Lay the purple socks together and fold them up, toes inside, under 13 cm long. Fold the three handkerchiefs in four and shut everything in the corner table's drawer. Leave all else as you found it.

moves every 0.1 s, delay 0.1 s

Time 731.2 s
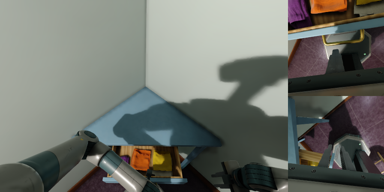C548 R589689277491599508501508400029e662578244 L493719263484599500599516497000e433638305 E500549

L499513504
L499507506
L499503508501500499500
L500501511
L500500513502500500500
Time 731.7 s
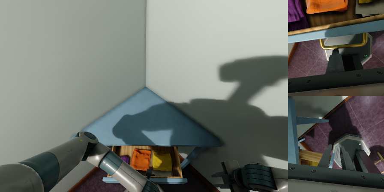C548 R589689277491599508501508400029e662578244 L493723265484599500599516497000e432638306 E500549

L500499516
L500499521503501500500
L500499526e497493508
L500499529503501500500
L500500530504500500500
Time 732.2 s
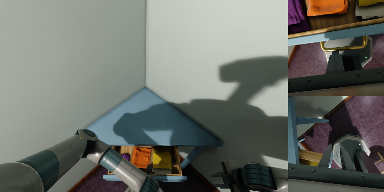C548 R589689277491599508501508400029e662578244 L493723271484599502599516497000e431636309 E500549

L500500532504500500500
L500500532505500500500
L500500533
L500500533505501500500
L500500533505501499500
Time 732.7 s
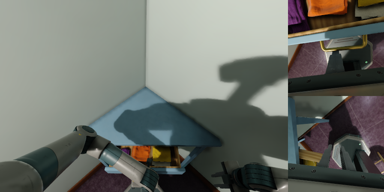C548 R589689277491599508501508400029e662578244 L494724281484599505599516497000e431632312 E500549

L500500534506501499500
L500500533506501499500
L500500534506501500500
L500500535506501500500
L501500535507501500500
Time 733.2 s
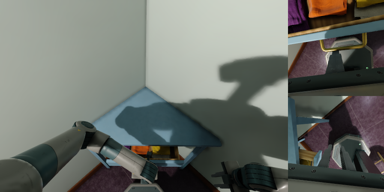C548 R589689277491599508501508400029e662578244 L494724292485598511599516497000e431629316 E500549

L501500535507501500500
L501500534507501500500
L500500533506501499500
L500500531505500499500
L500499530505500499500
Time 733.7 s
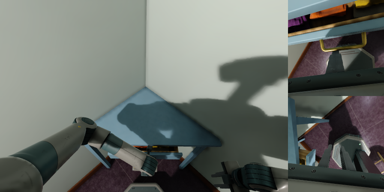C548 R589689277491599508501508400029e662578244 L494724303485597518599516497000e431626319 E500549

L500499530505500500500
L500499530
L500499530504501500500
L500499528504501500500
L500499527
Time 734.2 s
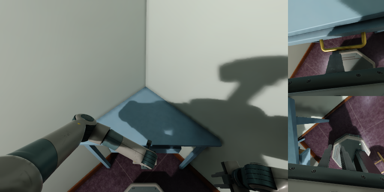C548 R589689277491599508501508400029e662578244 L495724313485596522599516497000e431624321 E500549

L500499526504500500500
L500499523
L500499519
L500499515e498499501
Le498500500
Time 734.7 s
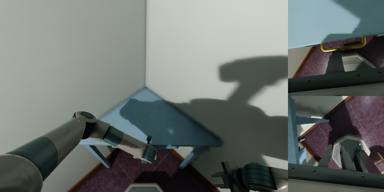C548 R589689277491599508501508400029e662578244 L495725320485596525599516498000e432622322 E500549

hold
hold
hold
L499498506
L499498507
L500498510
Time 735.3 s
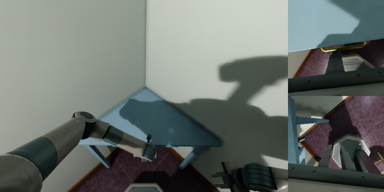C548 R589689277491599508501508400029e662578244 L495725321485596525599516497000e431622322 E500549

L500498512
L500498514
L500498515
L500498514
L500498512
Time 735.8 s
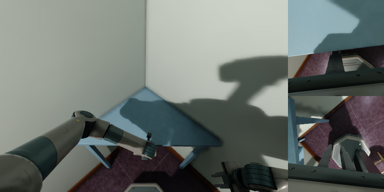C548 R589689277491599508501508400029e662578244 L495725324485596524599516498000e431621323 E500549

hold
hold
hold
R499500501500500500503 L499498507
R499499501500500500506 L499498502
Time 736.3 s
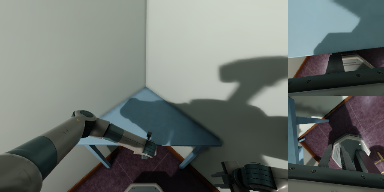C548 R589689278491599508501508400030e662578245 L495725325485596524599516497000e431621324 E500549

R498499501 L499498493503501499500
R498498501500499499505 L499498483
R497498500 L500497474
R497498500499498500506 L499498467501500500510
R496498500499498500500 L497495469500499500508
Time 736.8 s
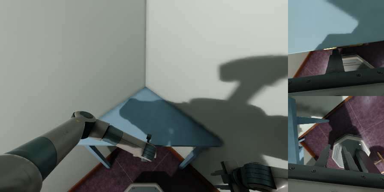C548 R589688277491599508501508400046e662579244 L495724319486596526599515497000e431623321 E500549

R497498502499498500507 L495492471500498500510
R496498502499498500500 L491485475499496499500
R496498503498497500508 L488480476498495498527
R496497502498497500500 L484474477498493497500
R495497503498497500508 L482471479497493497513
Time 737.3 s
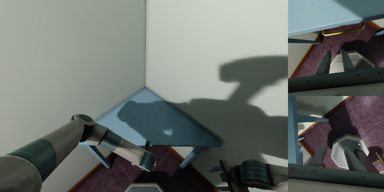C548 R587688278491599506505506400061e661580245 L492720309486596524599514501037e427624320 E500549

R495497503498497500500 L480470481497492497500
R495497503498497499508 L478471484497491497511
R496497502498497499500 L476472487497490497500
R496497503499497499507 L472472490497489497511
R496497502499497500500 L467471491496488497500
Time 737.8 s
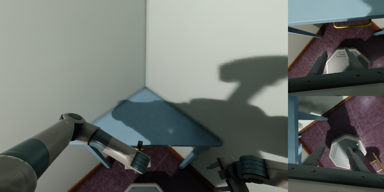C548 R586687280491600503509504400084e661582247 L484708303488597519599510512071e415621320 E500549

R496498502499497500507 L461470492496487497511
R496498502498498500500 L457469492496485496500
R496498502498498500505 L454469492495484496509
R496497502 L454469494495484496500
R497498502499498499503 L455471495496485496506
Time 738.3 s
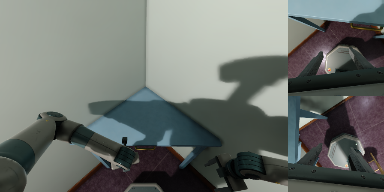C548 R585687281491600500512501401096e661584248 L468696300490599510595506532092e395614317 E500549

R497498501 L458474495496486496500
R497498501499498500500 L463478495497488497500
L471482496498490498500
L479487498498493499500
R499499500 L488492498499496499500
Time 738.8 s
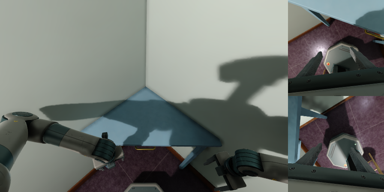C548 R585686282491600499514500401099e660585249 L455688299493600505589504546098e377605311 E500549

L493496499499498499503
hold
L498500499500500500500
L499500499
hold
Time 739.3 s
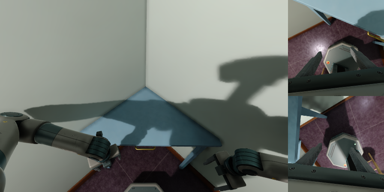C548 R584686282491600499514500401099e660585249 L453686299494600504588504548101e375604310 E500549

hold
hold
hold
hold
hold
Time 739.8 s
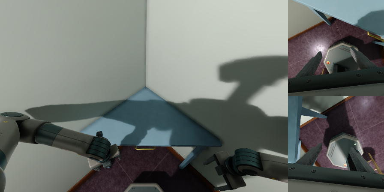C548 R584686282491600499514500401099e660585249 L453686299493600504588504548101e375604310 E500549

hold
hold
hold
hold
hold
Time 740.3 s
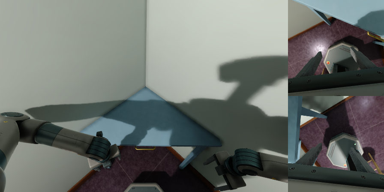C548 R584686282491600499514500401099e660585249 L453686299493600504588504548101e375604310 E500549

done
